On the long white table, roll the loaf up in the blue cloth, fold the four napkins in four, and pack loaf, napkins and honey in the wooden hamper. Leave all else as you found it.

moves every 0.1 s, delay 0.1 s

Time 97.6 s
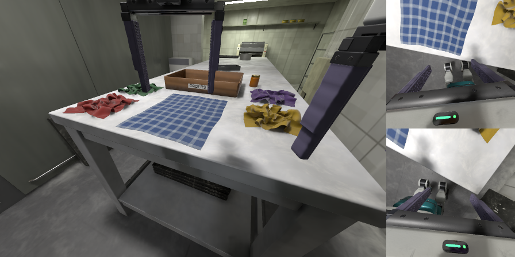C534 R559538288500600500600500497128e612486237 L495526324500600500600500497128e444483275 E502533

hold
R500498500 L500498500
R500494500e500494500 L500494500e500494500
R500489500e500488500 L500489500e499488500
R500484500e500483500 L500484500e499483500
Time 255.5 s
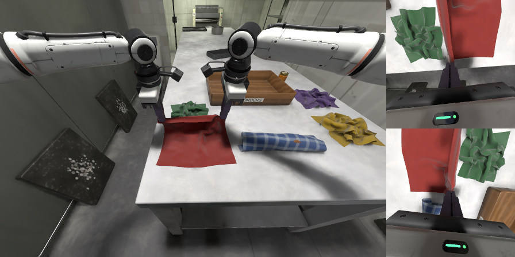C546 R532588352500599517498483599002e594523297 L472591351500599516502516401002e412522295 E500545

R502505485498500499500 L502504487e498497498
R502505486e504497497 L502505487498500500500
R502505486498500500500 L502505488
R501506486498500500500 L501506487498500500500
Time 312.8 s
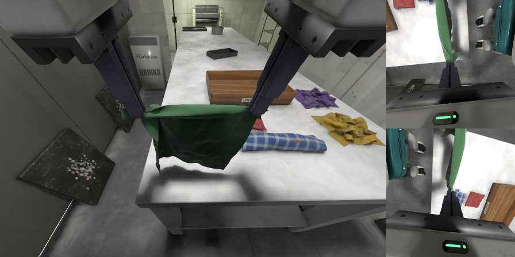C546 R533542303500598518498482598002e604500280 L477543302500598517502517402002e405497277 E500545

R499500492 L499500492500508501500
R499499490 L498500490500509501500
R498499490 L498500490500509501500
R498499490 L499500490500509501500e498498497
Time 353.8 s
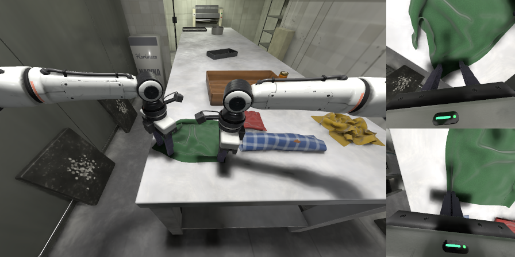C545 R528612319500600500513500599002e600534297 L475612331501600500573500432056e410530296 E500545

hold
hold
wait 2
L498496502499504501496
L496493503499509501493
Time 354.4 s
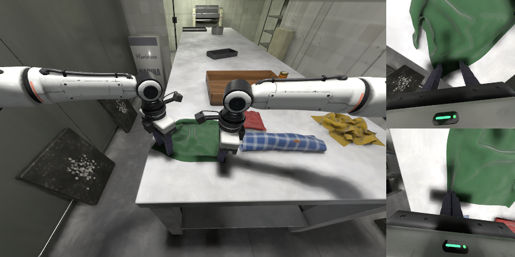C545 R528612319500600500513500599002e600534297 L474612331501600501573500432056e409530296 E500545

L497493503500513501500
L498496503500515500500
L498498503500516500500
L497500502500516500500
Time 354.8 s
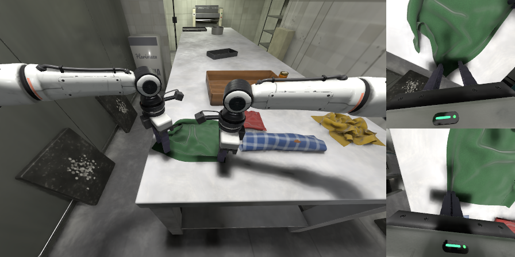C545 R528612319500600500513500599002e600534297 L473609332500600500560500420049e409529295 E500545

L497501502500516500500
L497501503500516500497
L497500504500516500500e501497500
L498500503500516500500e501497500
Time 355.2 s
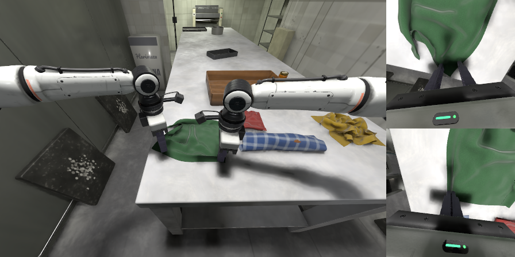C545 R528612319500600500513500599002e600534297 L472609333500600500538500408046e408530295 E500545

L498500502500516500500
L497501502500516500497
L497501503500516500500
L498500503500516500500
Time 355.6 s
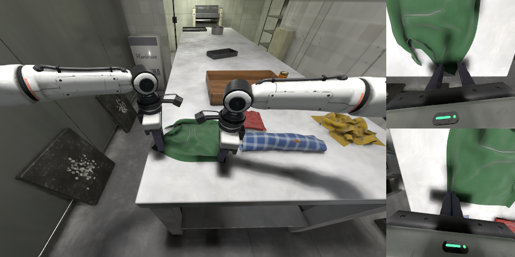C545 R528611319500600500513500599002e600534297 L471609334500600500514500401043e408530295 E500545

L498500503500516500500
L497500503500516500497
L497500503500516500500
L498501503500516500500
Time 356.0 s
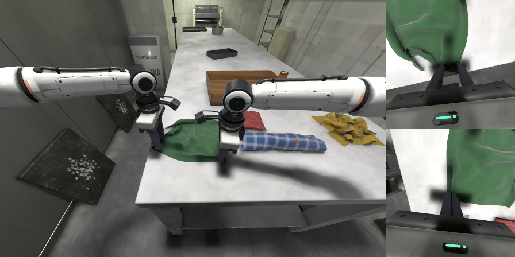C545 R528611319500600500513500599002e600534297 L469609335500600500489500401040e407531295 E500545

L498501502500516501500
L497501502500515501500
L499505502500510500500e500500500
L499509501
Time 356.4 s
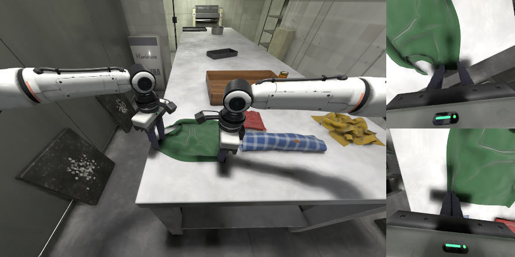C546 R528611319500600500513500599002e600534297 L468609336499600500465500406040e407532295 E500545

L500506501500501500500
hold
L500501501500500500497
L500501500
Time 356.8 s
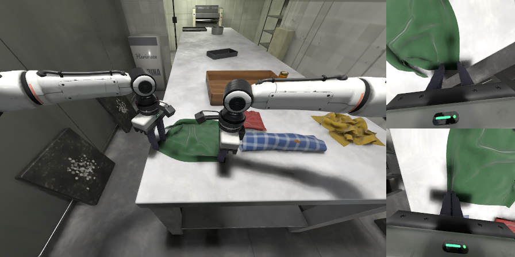C546 R528612319500600500513500599002e600534297 L468611336499600500462500408040e407533295 E500545

hold
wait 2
L500500501
hold
hold
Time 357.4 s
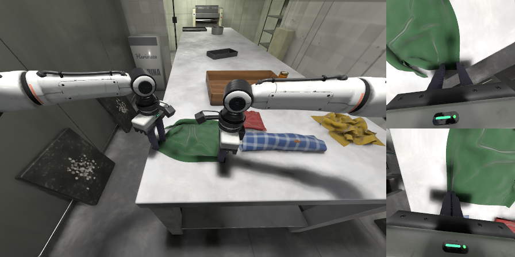C545 R528612319500600500513500599002e600534297 L468611336499600500462500408037e407533295 E500545

hold
L500502500
L500504500
L500505500
L500505500500500500500
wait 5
L500505500500500500494
L500505501
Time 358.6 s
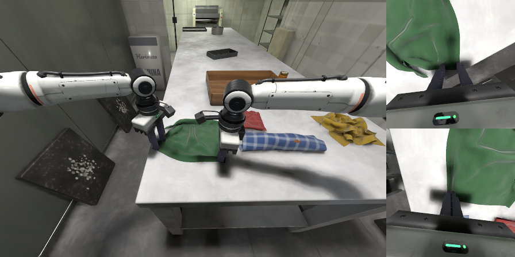C545 R528612319500600500513500599002e600534297 L468612336499600500462500408037e407533295 E500545

hold
hold
L500505501500500500495
hold
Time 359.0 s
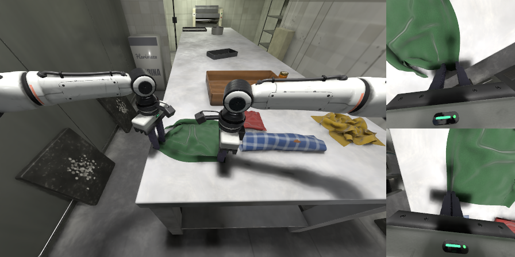C545 R528612319500600500513500599002e600534297 L468612336499600500462500408026e407533295 E500545

L501505501500500500494
L501504502
L500504501500500500495
L500504501
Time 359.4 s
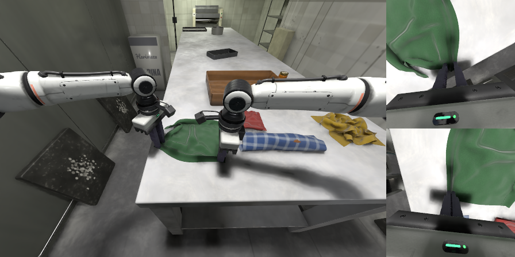C545 R528612319500600500513500599002e600534297 L468612337500600500462500408016e407533295 E500545

L500504501500500500494
L501505502
hold
hold
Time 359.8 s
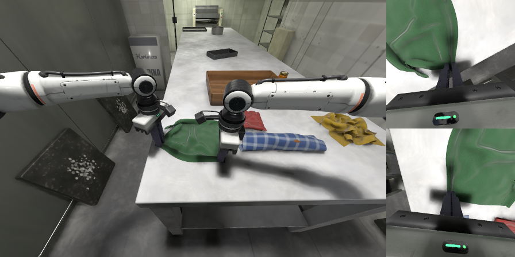C545 R528612319500600500513500599002e600534297 L469612337500600500462500408009e407533295 E500545

L500505501500500500497
hold
L500505501500500500495
hold
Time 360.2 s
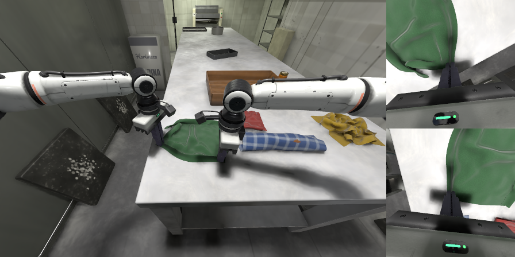C545 R528612319500600500513500599002e600534297 L469612337500600501462500408002e407533295 E500545

L500505501
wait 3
R501494502499498500500 L501495500500496501500
R502484504499497500500 L502485498500493501500
R502477506500497500500 L503478497499492500500
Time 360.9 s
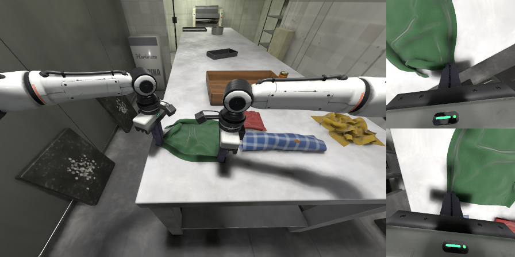C546 R529611319500600500511500599002e600533297 L469611337499600501464500407002e408533295 E500545

R501476505500497500500 L502476496499492500500
R502477505500497499500 L503477497500492500500
R503477505501497499500 L503478496501493500500
R502477505501498500500 L502477495501493500500e498487496
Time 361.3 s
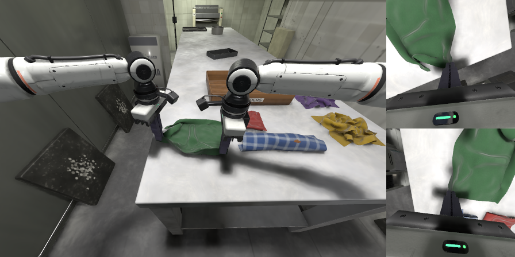C546 R529600322500600500507500600002e600529296 L470601336499600500476500403002e408528294 E500545

R503477505501498500500 L502476495501493500500e499485496
R503478505502498500500 L502477494501494500500e499487496
R503478506502498500500 L502478495501494500500e499488496
R503477506502498500500 L502478495501493499500
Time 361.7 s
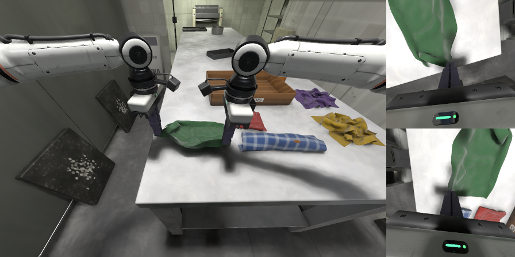C546 R531590324500600502504498600002e600525295 L471590333499600503485502401002e407523293 E500545

R503477505502498500500 L502477495502493500500
R503477505502497499500 L502477494502494500500
R504477505e499487496 L503477494501494500500
R503478503501498500500 L502478494501494500500
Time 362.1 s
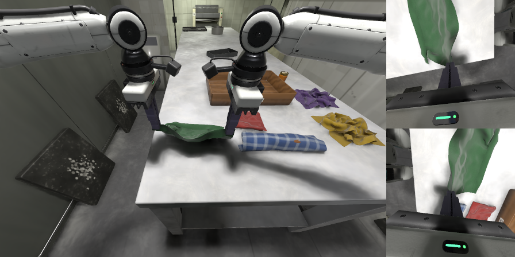C546 R532580326500600505500495600002e601521294 L472580331500600505495505400002e407518291 E500545

R502478501502498500500 L502478493502496500500
R502479496503499500500 L501479491502498500500
R501480491 L500480489502499500500e497487492
R501480490502500500500 L500480488502500500500
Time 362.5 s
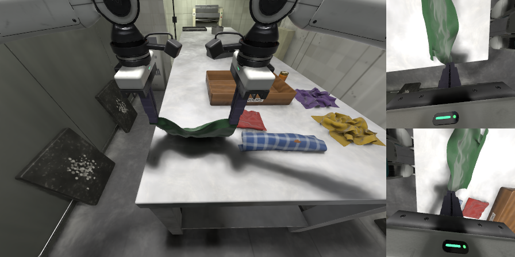C546 R533570326500600508498492600002e601516291 L473570328499600508502508400002e407513289 E500545

R502480490503500500500 L501480488502500500500
R502480490 L501480487502500500500
R501480490502500500500 L501480488502500500500
R501480490502500500500e502488492 L500480488502500500500
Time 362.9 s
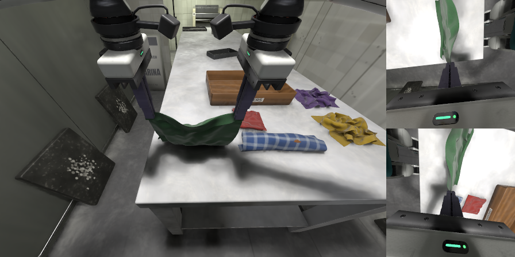C546 R534561322500599511498489599002e602512289 L473561322499599512502512401002e406508285 E500545

R501480490502500500500 L500480488502500500500
R502480490502500500500 L500479488502500500500
R502481489502500500500 L501481487502500500500
R501484486502500500500 L501484485e499488491
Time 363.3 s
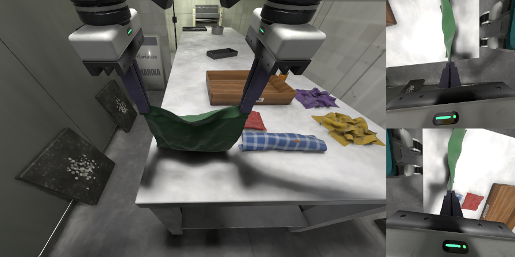C546 R535552317500599515498485599002e603507286 L473552317499599515502515401002e405504282 E500545

R500487482 L500488481
R501491480 L500491479
R501492478e504488489 L500492478
R500493478e504483484 L500493477500500500500
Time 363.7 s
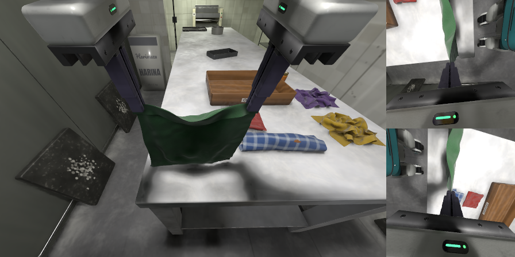C546 R535546310500599517498483599002e605504283 L474546309499599517502517401002e404500279 E500545

R500493479 L500493479
R500496486 L500496487
R500499496
hold
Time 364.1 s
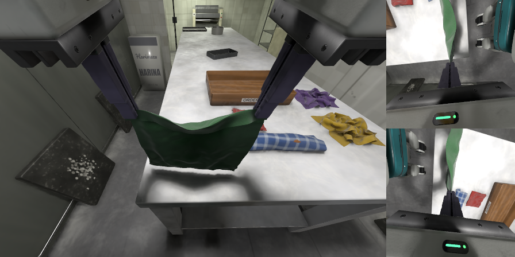C545 R535544302500599517498483599002e606499278 L474544301499598517502517402002e403498276 E500545

hold
hold
hold
hold
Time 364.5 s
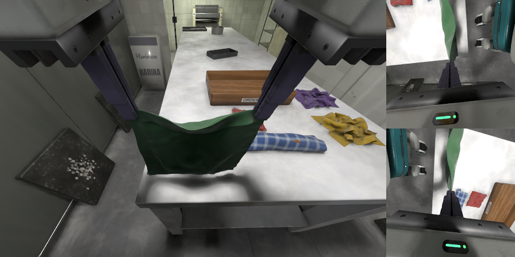C546 R535544302500599516498484599002e606499278 L474544301499599517502517401002e403498276 E500545

L500500500
hold
hold
hold
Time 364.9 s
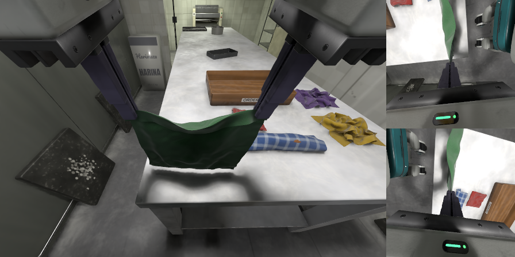C546 R535544302500599516498484599002e606499278 L474544301499599517502517401002e403498276 E500545

hold
hold
hold
hold
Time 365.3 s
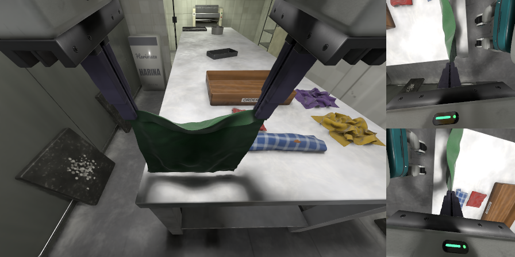C546 R535544302500599516498484599002e606499278 L474544301499599517502517401002e403498276 E500545

hold
hold
hold
hold
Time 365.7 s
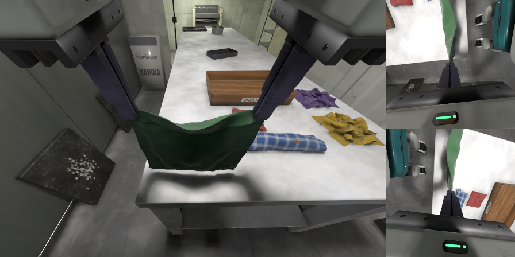C546 R535544302500599516498484599002e606499278 L474544301499599517502517401002e403498276 E500545

hold
hold
hold
hold
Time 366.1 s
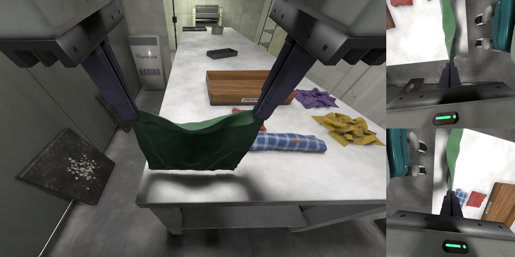C546 R535544302500599516498484599002e606499278 L474544301499599517502517401002e403498276 E500545

hold
hold
hold
R500501493 L499500492
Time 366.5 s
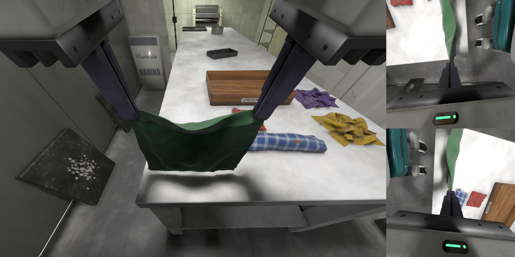C546 R535544302500599516498484599002e606499278 L474544301499599517502517401002e403498276 E500545

R501502485501500500500 L497501484501499500500
R501502482 L495501481
R501503482 L496503482
R501507485 L497507485
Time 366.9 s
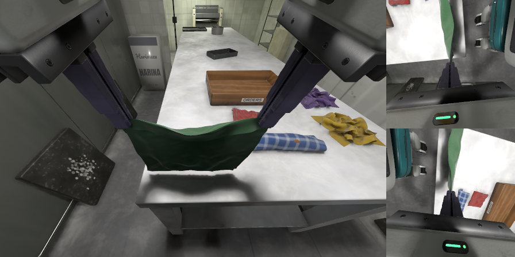C545 R536544296500598518498482598002e607499276 L472544294499598518502518402002e401497274 E500545

R501512489 L499512488
R501515496 L500514496
R500516503e503504501 L500515504e497505502
R500515509 L500516509e498505503
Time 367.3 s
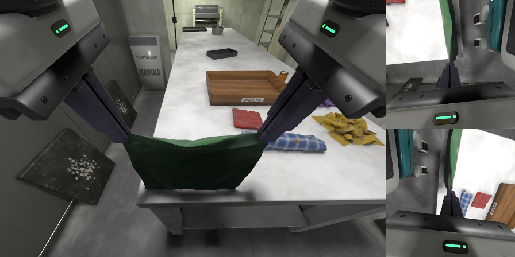C545 R536550292500598517498483598002e609500276 L472550291499598518502518402002e399498273 E500545

R500513512 L500515512
R500513513 L500513513
R500513514 L500512514
R500513514 L500512514
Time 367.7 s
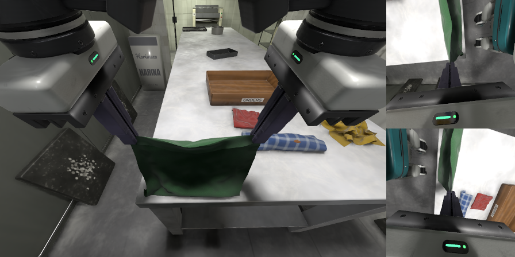C546 R536556297500599517498483599002e610503278 L472556296499599517502517402002e399501275 E500545

R500512514 L499513514
R500512514 L500512514
R500512515 L500511515
R500511515 L500511515
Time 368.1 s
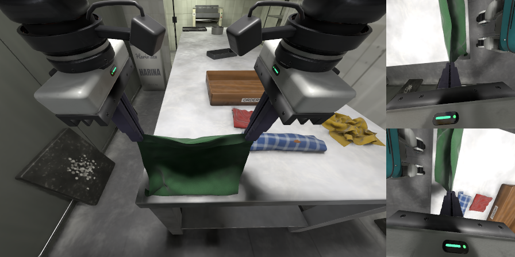C546 R536562304500599517498483599002e609506280 L472561302499599517502517402002e399505278 E500545

R500511515 L500512515
R500511515 L500511515
R500511515 L500511515e501504503
R499511515 L500511515
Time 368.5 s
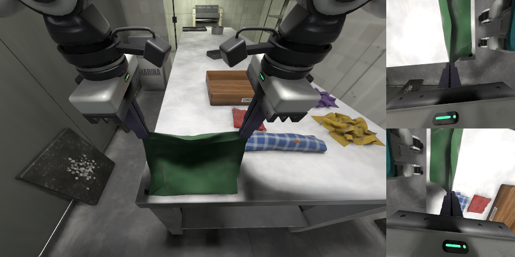C546 R536566310500599517498483599002e609509283 L471567309499599517502517401002e399508281 E500545

R500511514e498503503 L500511515
R500511515 L500511514
R500511515 L500511514
R500512515 L500511515
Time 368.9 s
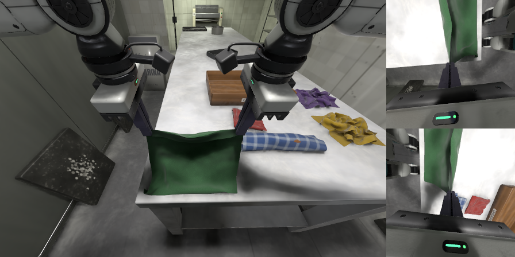C546 R536571317500599517498483599002e608511285 L471571315499599517502517402002e400510283 E500545

R500512515 L500512515
R500511515 L500511515
R500511514 L500511515
R500511514 L499511515
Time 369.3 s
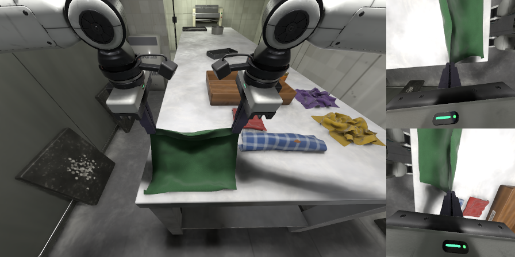C546 R535576323500599517498483599002e607514287 L471576322499599517502517402002e401513285 E500545

R500511515 L500512515
R500511515 L500511515
R500512515 L500511515
R500511515 L500511515e502503503
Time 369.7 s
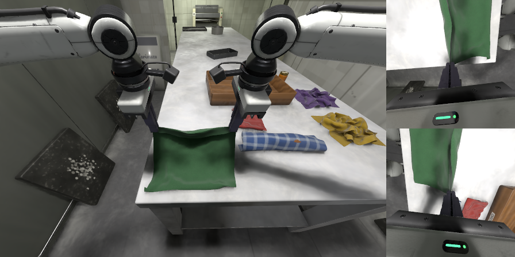C546 R535582330500599517498483599002e605517290 L471582329499599517502517401002e402517287 E500545

R500511515 L500511515
R500508516 L500508516
R500506517e494501504 L500506517
R500504518 L500504518
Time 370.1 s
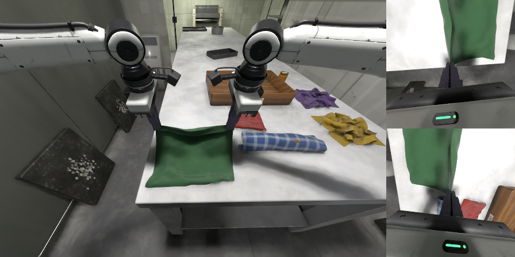C546 R535586337500599517498483599002e603520292 L471586336499599517502517401002e404519290 E500545

R500502518 L500503518
R500502518 L500502518
R500502519 L500501518
R500502519 L500502518
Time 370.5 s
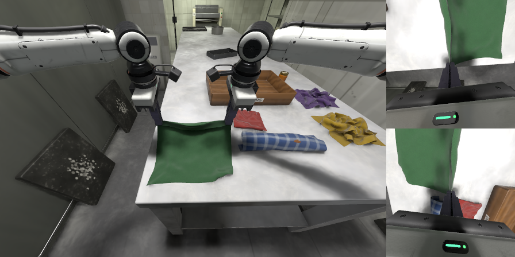C546 R535587345500599517498483599002e600521294 L471587344499599517502517401002e407520292 E500545

R500502518 L500503519
R499502518 L500502519
R500502518 L500502517e508500504
R500501511 L499501511
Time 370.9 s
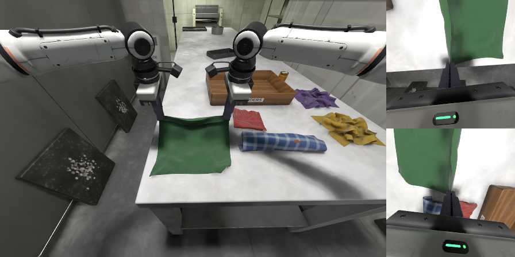C546 R535588353500599517498483599002e596523296 L471588352499599517502517401002e411522294 E500545

hold
L500500500
hold
hold
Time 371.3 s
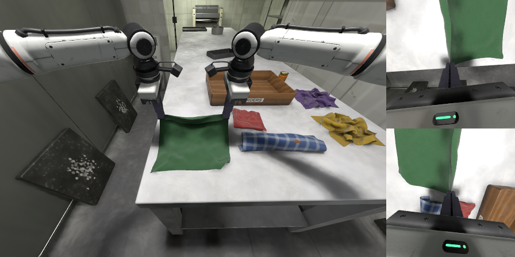C546 R535588355500598517498483598002e595523297 L471589354499598518502518402002e412522295 E500545

hold
R500500500
hold
R500499502501500500500 L500499502
R500497506 L500497505501500500500
R500495508502500500500 L500496507502500500500
R500495509502500500500 L499495509502500500500
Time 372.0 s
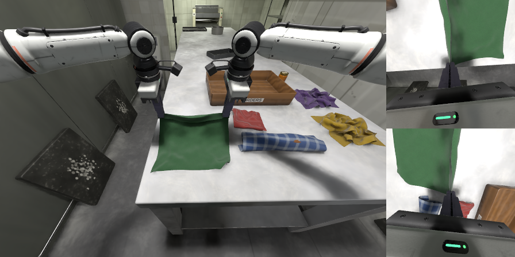C546 R535588357500598518498482598002e594523297 L471588355499598518502518402002e413522295 E500545

R500494509502500500500 L499495509502501500500
R500494509502500500500 L500495508502500500500
R500495510503500500500 L500495508503500500500
R501495510 L500495509
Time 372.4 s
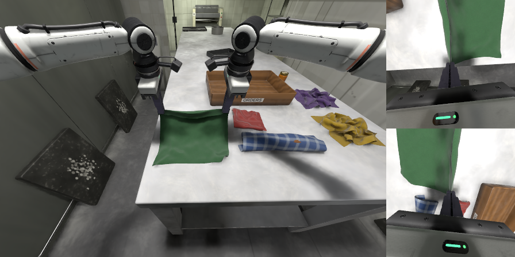C546 R535585360500598521498479598002e593523298 L470586359499598521502521402002e414522295 E500545

R500495509502500500500 L500496509502500500500
R500495509502500500500e496495500 L500496508502500500500
R500496507502500500500 L499496507502500500500
R500497504
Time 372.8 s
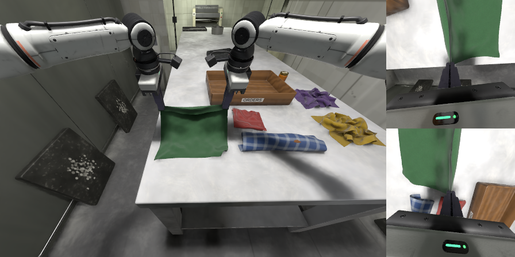C546 R535583364500597524498476597002e591521298 L470584362499597524502524403002e415521296 E500545

hold
hold
hold
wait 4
R500506499498500500500 L500505500498500500500
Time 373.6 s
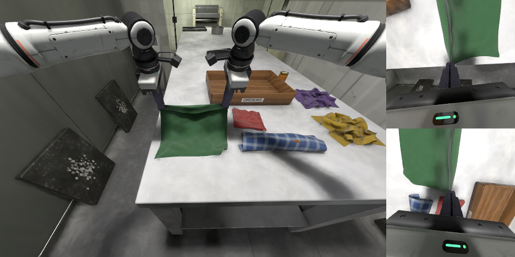C546 R535582365500597525498475597002e591521298 L470583363499597524502524403002e415521296 E500545

R500512499496500500500 L501510500496500500500
R499514500495500500500 L501512501495500500500
R499513498495500500500 L500511500496500500500
R500508493496500500500 L500507494497500500500
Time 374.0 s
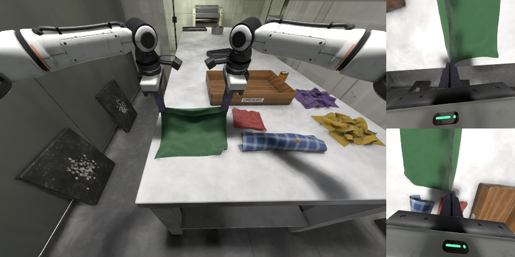C546 R535587365499598519499481598002e589523299 L470587363500598519502519402002e417523297 E500545

R501504488497500500500 L500504488497500500500e497498498
R500502486497500500500 L500503486497500500500
R500502486497500500500 L500502486496500500500
R500503486497500500500 L500502486496500500500
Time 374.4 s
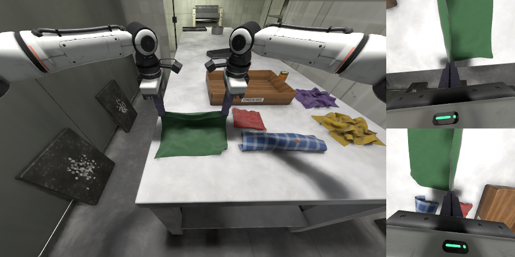C546 R535589360500599514498486599002e590524299 L470589358499599514501514401002e416523297 E500545

R500503486497500500500 L501503486496500499500
R500504486496500500500 L500504486497500499500
R500506486496500500500e503499499 L500506486497500500500
R500507487496499500500 L500507486496500500500
